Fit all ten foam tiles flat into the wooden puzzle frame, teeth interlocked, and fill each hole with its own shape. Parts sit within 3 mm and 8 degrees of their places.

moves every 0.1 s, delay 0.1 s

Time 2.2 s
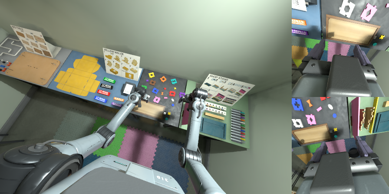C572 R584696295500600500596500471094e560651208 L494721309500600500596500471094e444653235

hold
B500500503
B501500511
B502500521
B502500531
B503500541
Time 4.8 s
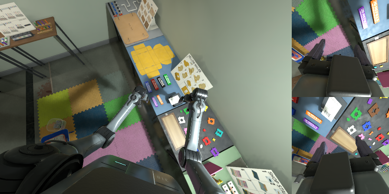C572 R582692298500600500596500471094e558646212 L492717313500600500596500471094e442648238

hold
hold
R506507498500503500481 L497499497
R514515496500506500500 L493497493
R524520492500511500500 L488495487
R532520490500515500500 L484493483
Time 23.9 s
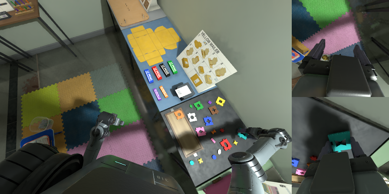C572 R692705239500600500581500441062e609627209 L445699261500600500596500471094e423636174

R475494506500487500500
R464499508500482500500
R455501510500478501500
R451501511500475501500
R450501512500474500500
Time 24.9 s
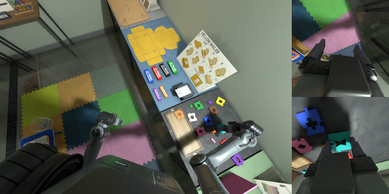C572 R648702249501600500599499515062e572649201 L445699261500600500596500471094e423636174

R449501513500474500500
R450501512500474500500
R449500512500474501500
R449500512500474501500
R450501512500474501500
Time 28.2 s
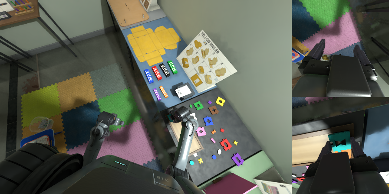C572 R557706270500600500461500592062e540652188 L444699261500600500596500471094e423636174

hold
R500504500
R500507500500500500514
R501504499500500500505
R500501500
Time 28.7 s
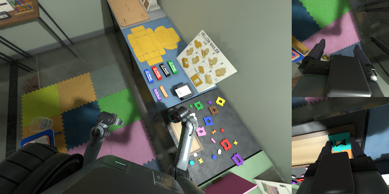C572 R557708270500600500461500592062e542652188 L445699261500600500596500471094e423636174

hold
hold
hold
hold
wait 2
R500494500500500500508
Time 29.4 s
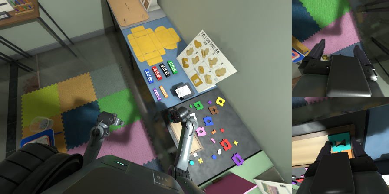C572 R557708270500600500461500592067e543652188 L444699261500600500596500471094e423636174

R501488500500501500500
R506487499500505500500
R515488498500510500500
R528492497500516500500
R539497497500523500500
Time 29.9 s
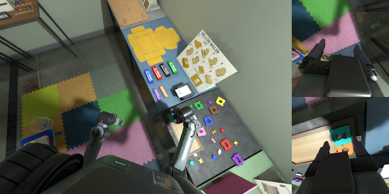C572 R561702270500600500471500596075e537652189 L444699261500600500596500471094e423636174

R547500496500529500500
R552500495500533499500
R555500494500534499500
R556500494500534500500
R555500495500534500500
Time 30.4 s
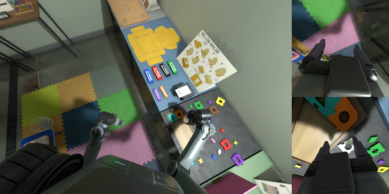C572 R589702267500600500530500595075e542652193 L444699261500600500596500471094e423636174

R555500495500534499500
R556499494500534499500
R554499494500534500500
R546500496500533500500
R536501497500533499500
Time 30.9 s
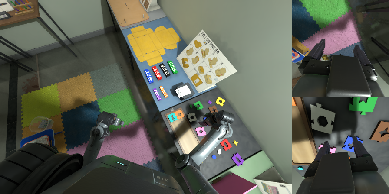C572 R619702264499600500583501556075e555652200 L445699261500600500596500471094e423636174

R525503497499528499500
R517505497499522500500
R510505499500516499500
R505505500500511499500
hold
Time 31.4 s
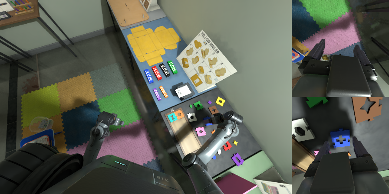C572 R630704263500600500599500515075e564651202 L445699261500600500596500471094e423636174

R500500500500501500500
hold
R500500500
R500501500
R500506500
R500511500
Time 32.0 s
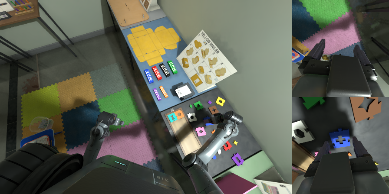C572 R631704263500600500599500513075e565651201 L444699261500600500596500471094e423636174

R500511500
R500507500
R500504500
hold
R500500500
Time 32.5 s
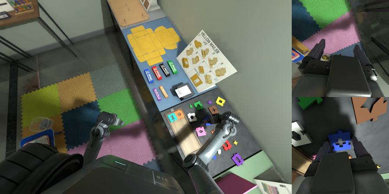C572 R631709263500600500599500513075e565651201 L445699261500600500596500471094e423636174

R500499500500500500480
hold
R500500500
hold
hold
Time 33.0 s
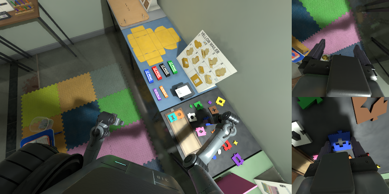C572 R631709263500600500599500513063e565651201 L444699261500600500596500471094e423636174

hold
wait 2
R500492500500500500490
R499484500500499500500
R494484500500495500500
R487487500500489500500
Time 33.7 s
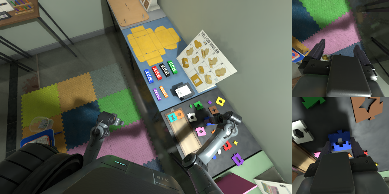C572 R630704263500600500599500515062e565651201 L445699261500600500596500471094e423636174

R476493500500480500500
R467498500500473500500
R459501499500466500500
R455501499500462501500
R453500499500460501500
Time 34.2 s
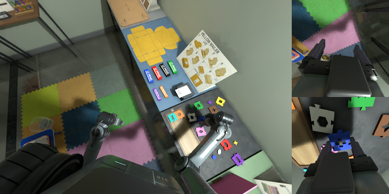C572 R611702262500600500575500566062e551652197 L444699261500600500596500471094e423636174

R453500500500460500500
R452501499500460500500
R453501499500461501500
R461500500500461501500
R469501500500461500500
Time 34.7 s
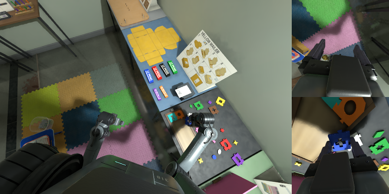C572 R587702262500600500515500599062e541652191 L444699261500600500596500471094e423636174

R478503500500467500500
R486504500500474501500
R492505500500482501500
R495504500500488500500
R498502499500494500500
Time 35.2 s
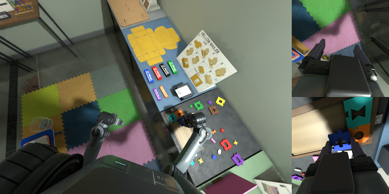C572 R578704262500600500464500593062e536651189 L444699262500600500596500471094e423636174

hold
R500500500500500500500
hold
hold
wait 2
R500502500
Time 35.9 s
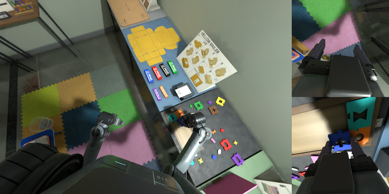C572 R577704262500600500461500592062e537651189 L444699261500600500596500471094e423636174

R501503500
R501502500
R500502500
R500503500
R500503500
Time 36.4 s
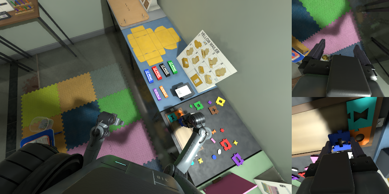C572 R578705262500600500461500592062e538652189 L444699261500600500596500471094e423636174

hold
hold
hold
R500502500
R500503500500500500515
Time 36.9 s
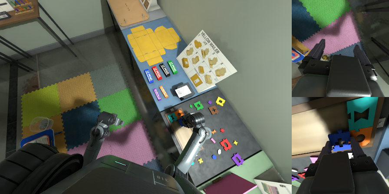C572 R578706262500600500461500592062e538652188 L444699261500600500596500471094e423636174

R500502500500500500505
hold
R500500500
hold
hold
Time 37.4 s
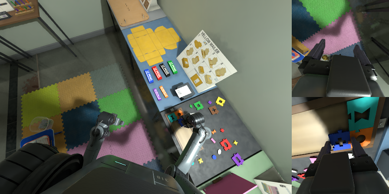C572 R578707262500600500461500592067e539652188 L444699261500600500596500471094e423636174

hold
R500498500
R500496500500500500473
R500496500
hold
R500500500
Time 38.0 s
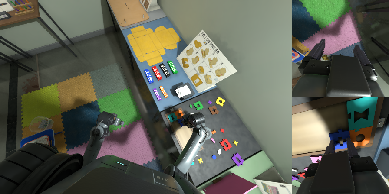C572 R578705262500600500461500592040e538652188 L444699261500600500596500471094e423636174

R500502500
R500504500
R500505500
R500503500
hold
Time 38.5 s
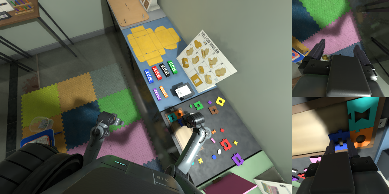C572 R578707262500600500461500592040e539652188 L445699261500600500596500471094e423636174

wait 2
Re504500492
Re506500486
Re506500487
Re505500489
Re505500489
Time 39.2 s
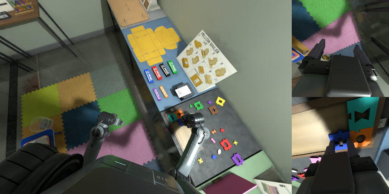C572 R578707262500600500461500592040e541652184 L445699261500600500596500471094e423636174

Re505500490
R500499500501500500535
R500494500e499500497
R502489499500501500500e497499500
R507488496500503500500e495499502
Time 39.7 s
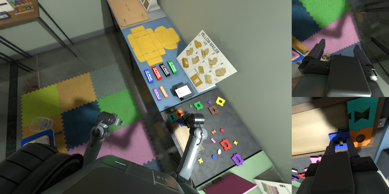C572 R578706262500600501461499592040e543652180 L445699261500600500596500471094e423636174

R515491492500507500500e495500502
R524496487499512500500e497500501
R532499482499516500500e498500501
R539500479500519500500e499500503
R543500476500521500500
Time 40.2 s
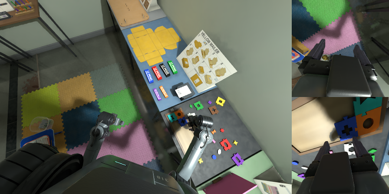C572 R588702256500600500478500598075e540652181 L445699261500600500596500471094e423636174

R544500476500521500500
R543500476500521499500
R543500476499521499500
R544500475499521500500
R544499476500521500500
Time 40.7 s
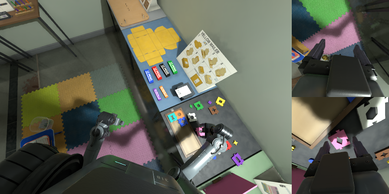C572 R614702241500600500522500597075e544653187 L444699261500600500596500471094e423636174

R544499477500522499500
R544500476499522499500
R544500476499521499500
R544500476500521499500
R540500478500521500500
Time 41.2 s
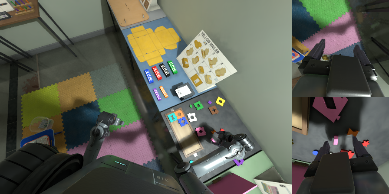C572 R637702229500600500557500582075e555653191 L445699261500600500596500471094e423636174

R533500481500521500500
R526501485500520500500
R518504490499517500500
R512505494499513499500
R506505496500509499500
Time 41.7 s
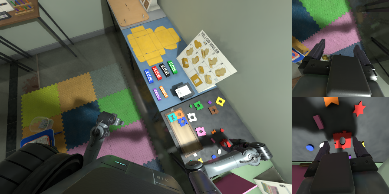C572 R654703220499600500584501555075e567651193 L445699261500600500596500471094e423636174

R503504498500505500500
R501502499500502500500
hold
hold
R499506501
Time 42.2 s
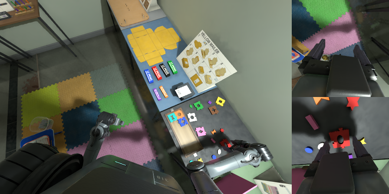C572 R656704219500600500588500547075e569651193 L445699261500600500596500471094e423636174

R500511501
R500511500
R500507500
R500504500
hold
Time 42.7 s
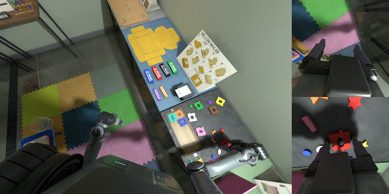C572 R656709219500600500588500547075e569651193 L445699261500600500596500471094e423636174

hold
R500500500500500500480
hold
hold
hold
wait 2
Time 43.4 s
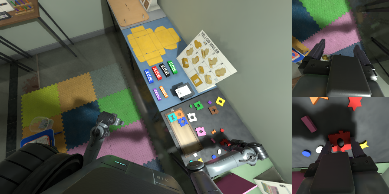C572 R656709219500600500588500547062e569651193 L444699261500600500596500471094e423636174

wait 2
R500491500500500500490
R499484500500501500500
R495484502500505500500
R487488505500511500500
R477493509500521500500
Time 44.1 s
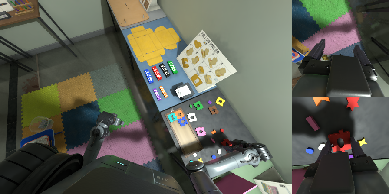C572 R655704219500600500590500544062e568651193 L445699261500600500596500471094e423636174

R468498513500529500500
R460501516500535501500
R456501518500539501500
R454500518500542500500e483500476
R454500518500542500500
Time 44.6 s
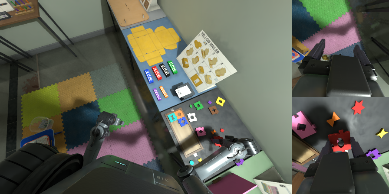C572 R636702227500600500599500488062e556653186 L444699261500600500596500471094e423636174

R455500518500542501500
R455500519500542501500
R454500519500542501500
R454500518500542501500
R455500518500542500500
